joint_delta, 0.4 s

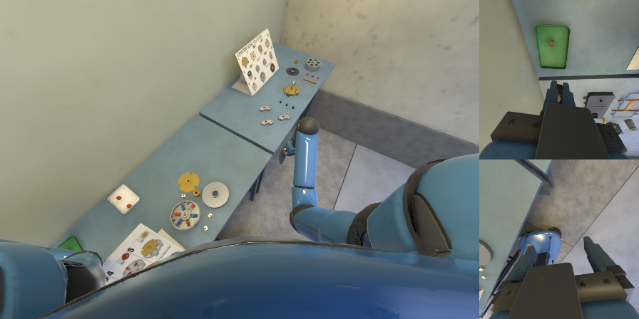R joints 15 11 104 0 -115 -15, 474 -324 179, 0 0 -100, 0 -100 0, 94. L joints 71 28 77 -10 -97 -131, 223 749 175, -12 19 -97, -85 -52 1, 11. Torso joints 845. Base. Camera 96 -11 895, 50 -8 -86, -17 -99 0

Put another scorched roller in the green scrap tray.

R501501498500501499500 L502545260490713510489 B500500500
